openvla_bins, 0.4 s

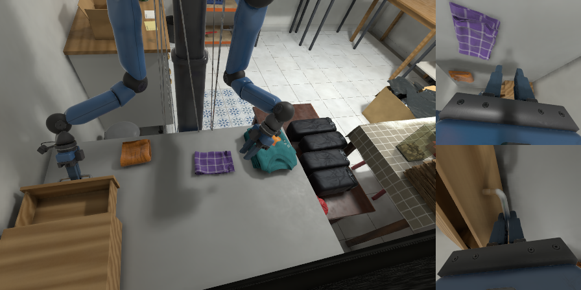R -554 134 847, 5 94 34, -23 -32 92, 10. L 113 36 881, -56 70 44, 36 68 -63, 27. Base. Camera 900, 10 -58 -81

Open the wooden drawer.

124 112 139 128 128 128 19 128 128 128 128 128 128 72 128 128 128
